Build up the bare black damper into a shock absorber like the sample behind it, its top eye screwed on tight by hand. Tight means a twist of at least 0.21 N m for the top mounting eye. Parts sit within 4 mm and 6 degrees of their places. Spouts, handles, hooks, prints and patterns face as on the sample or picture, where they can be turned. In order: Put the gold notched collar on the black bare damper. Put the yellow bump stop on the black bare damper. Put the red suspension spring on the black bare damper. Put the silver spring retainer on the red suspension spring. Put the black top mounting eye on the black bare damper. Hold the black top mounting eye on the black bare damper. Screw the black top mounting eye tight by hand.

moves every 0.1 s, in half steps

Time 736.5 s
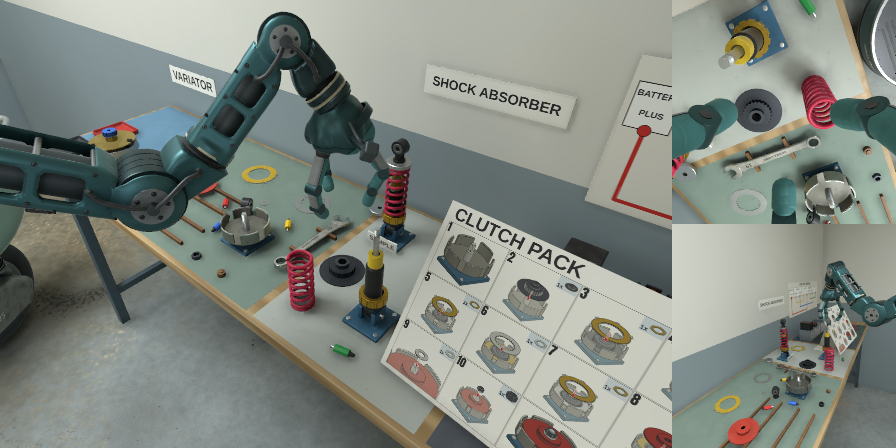C537 R501597395501600500400501509070t500457652i537521652m463521652e438583375

R416556528500484503500
R435576521500486503500
R459586515500490503500
R478580507499494502500
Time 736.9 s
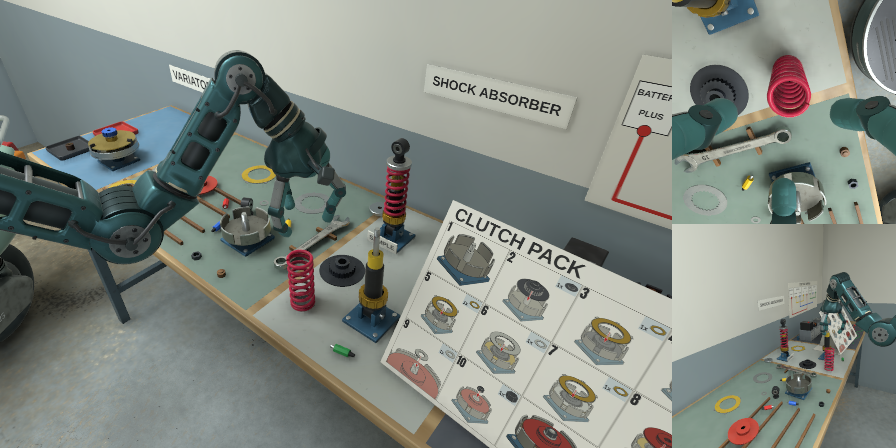C537 R487611399500600500400500499070t500457652i537521652m463521652e426597374

R490562502499496502500
R496542502
R500520500
hold
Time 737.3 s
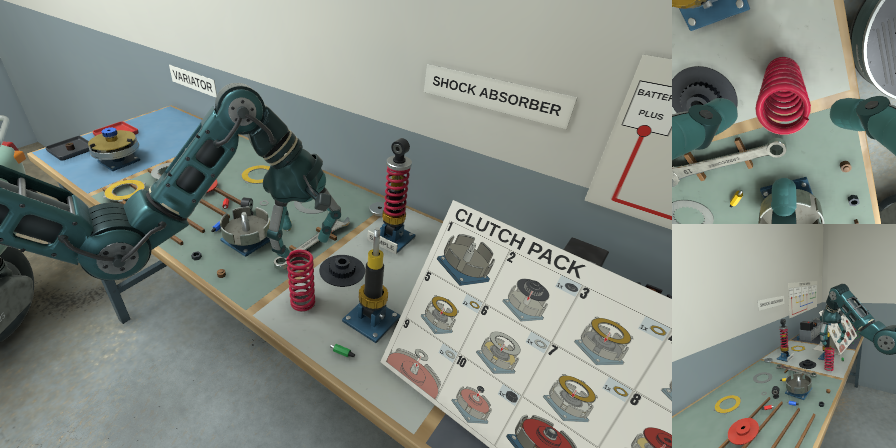C537 R486621400500600499400500497070t500457652i537521652m463521652e422601372

hold
R500500500
R500502500
R500514500501498498500
R500528500
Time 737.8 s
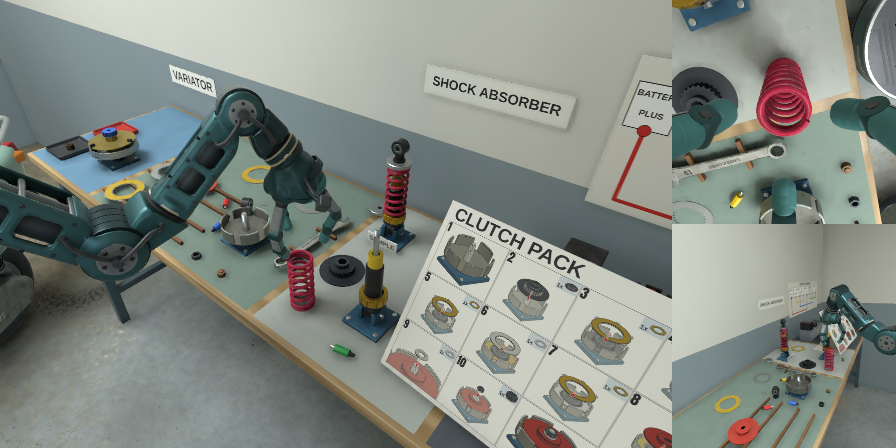C537 R486622400500600500400500497070t500457652i537521652m463521652e421602372

R500544500
R500552500
R500548500
R500536500
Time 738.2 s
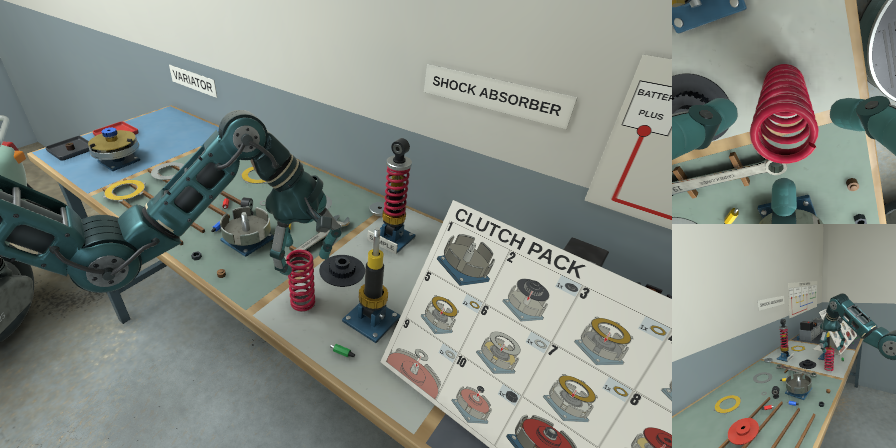C537 R486631400500600500400500496070t500457652i537521652m463521652e418605370

R500518500
hold
hold
Rt500503500i498499500m502499500
Rt500508500i493496500m507496500
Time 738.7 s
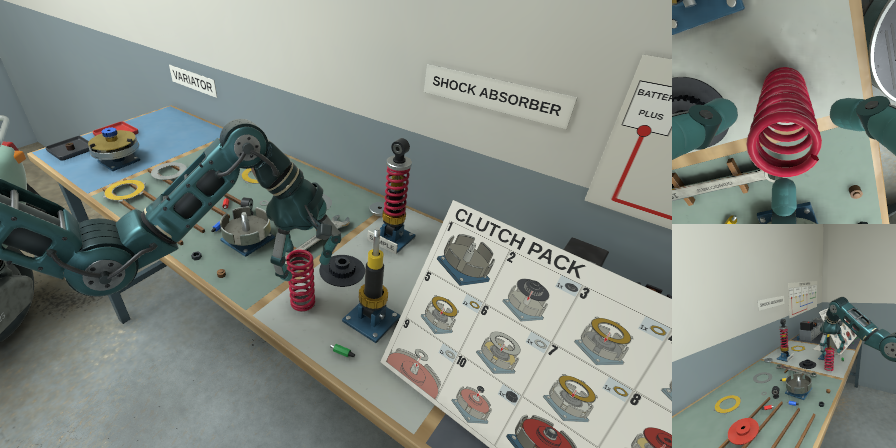C537 R486634400500600500400500496069t500457652i537521652m463521652e417606369

Rt500512500i490494500m510494500
Rt500511500i490494500m510494500
Rt500508498i490494497m510494497
Rt500501500i499499500m501499500
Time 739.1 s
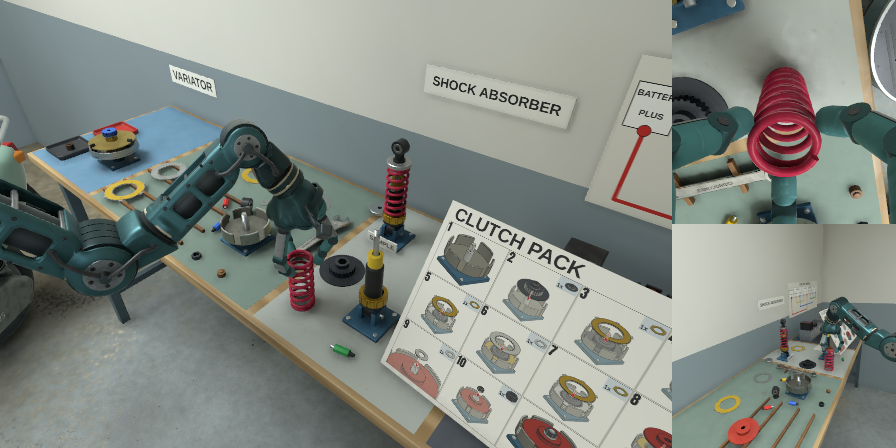C537 R486634399500600500400500496047t500469652i528516652m473516652e417606369

Rt500505498i494496498m506497498
Rt500515495i482490493m517490493
Rt500524490i471483485m528484485
Rt500525489i469482483m530483483
R500496500t500523490i471483484m528484485
R500486500t500521491i473484486m526485486
R500470500t500520492i475485487m525486488
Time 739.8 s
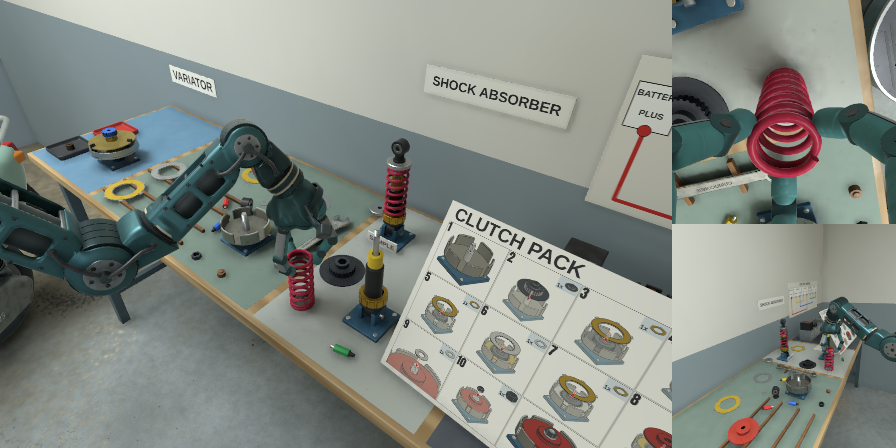C537 R486633400500600500400500496043t500470652i526515652m474515652e417606370

R500450500t500519493i476486488m524486489
R498440499m523487489
R500444500t500518493i477486489
R500458500i478487489m522487489
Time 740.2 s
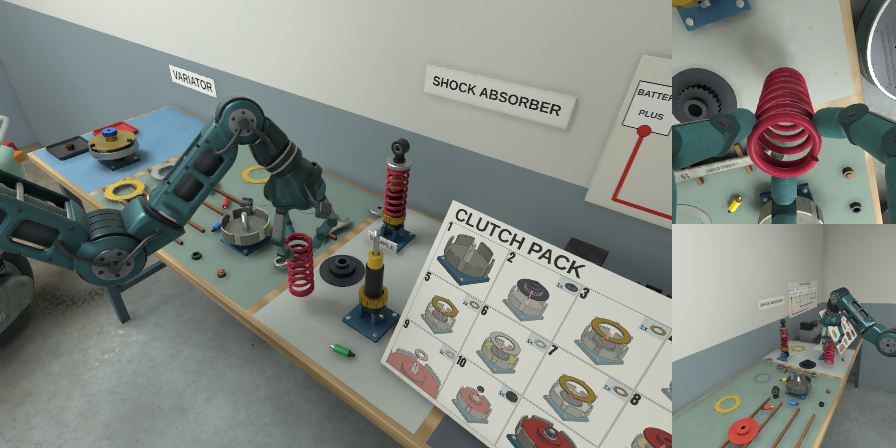C537 R486623400501600500400501496043t500470652i526515652m474515652e421603372

R500476500t500517494i479487490m521488490
Rm520488491
Rt500516494i479488491
hold
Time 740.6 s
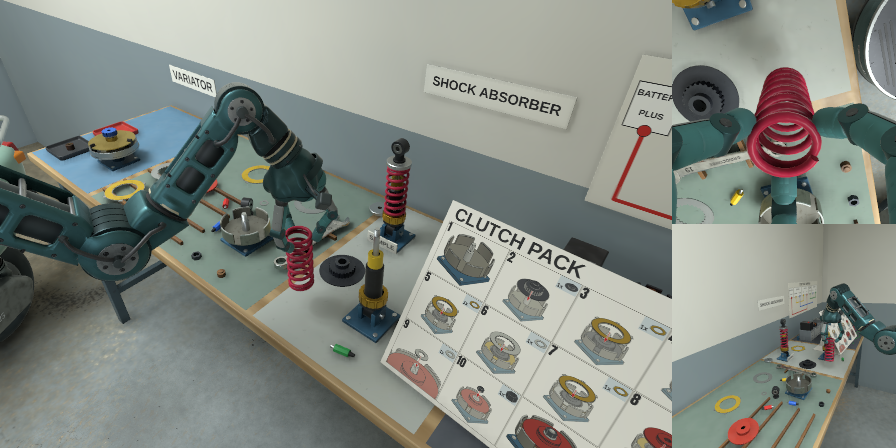C537 R486620400500600500400500496044t500470652i526515652m474515652e422602372

R500494500i481488491m519489491
R498482499t500515494
R498466499m518489492
R501442498i481489491
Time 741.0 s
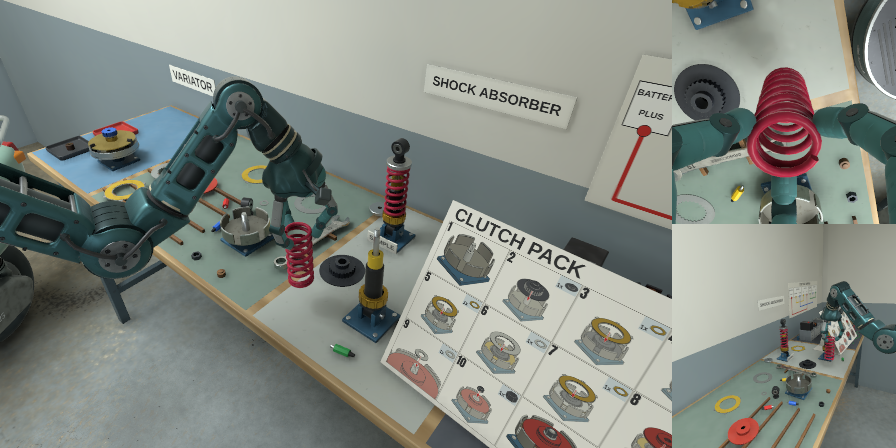C537 R486617399500600500400500496044t500470652i526515652m474515652e423600373

R503422497499500502500
R507402495499502502500
R512392492500504500500
R522388487500506500500
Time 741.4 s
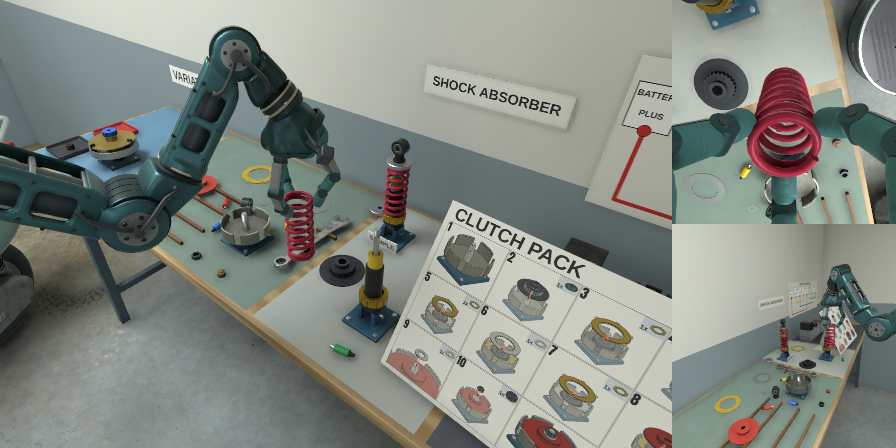C537 R487598399500600500400500498044t500470652i526515652m474515652e431590377

R534392479500510500500
R550404469500516500500
R565420461500520500500
R570444458500520500500
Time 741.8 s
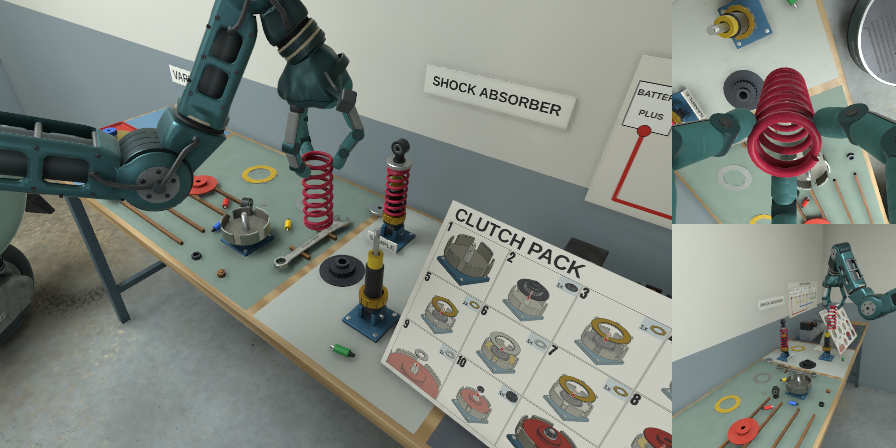C537 R497579393500600500400500508044t500470652i526515652m474515652e443573377

R568466458500518500500
R553482466500514500500
R537490479500510497500
R518496492500504497500
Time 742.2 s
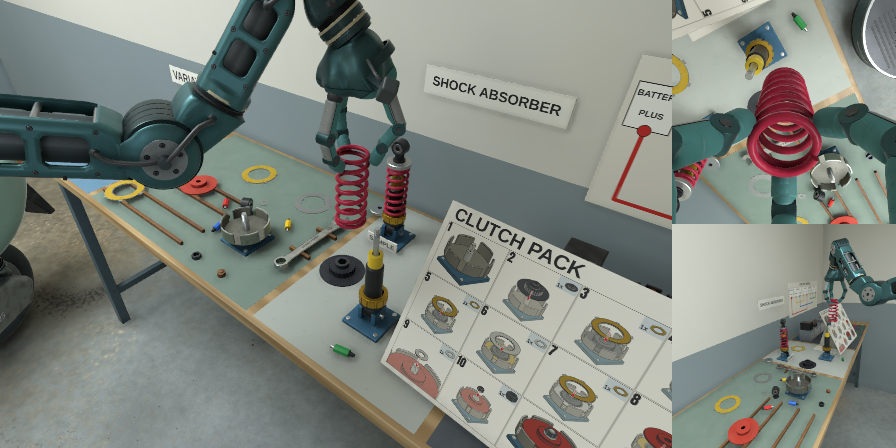C537 R509574386499600500402499518044t500470652i526515652m474515652e448563373

hold
hold
hold
R498496499
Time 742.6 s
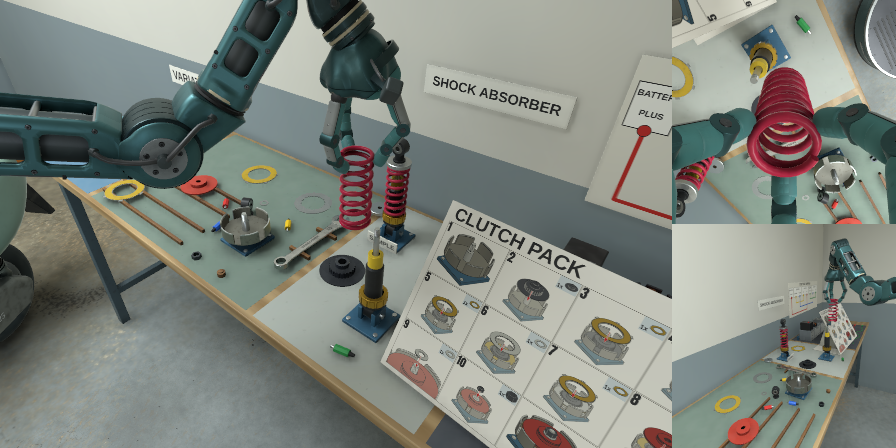C537 R510574386500600500402500519044t500470652i526515652m474515652e448563372

hold
hold
R498496499
Ri481488491
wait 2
R510498503
